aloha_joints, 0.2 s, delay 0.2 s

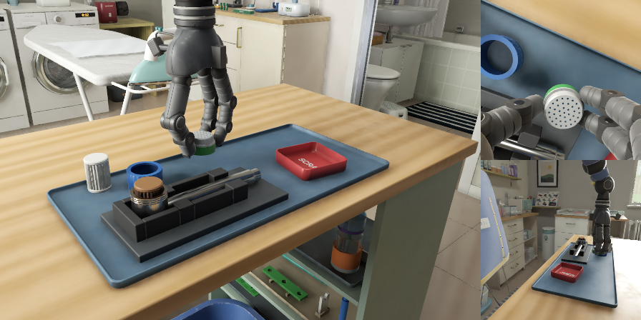R joints 138 12 -129 117 -48 31 -85, 632 13 68, 0 -2 -100, 9 -100 2, 38, tips 0 -30 176, 15 30 178, -15 31 178. Torso joints 465. Camera 208 477 321, 54 -73 -42, -80 -60 2
[2.409, 0.208, -2.245, 2.041, -0.833, 0.545, -1.486, 0.25, 0.000, -0.030, 0.176, 0.015, 0.030, 0.178, -0.015, 0.031, 0.178, 0.465]

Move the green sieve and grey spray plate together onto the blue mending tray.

[2.329, 0.235, -2.238, 2.053, -0.876, 0.462, -1.497, 0.15, 0.000, -0.022, 0.174, 0.015, 0.024, 0.177, -0.015, 0.025, 0.177, 0.464]
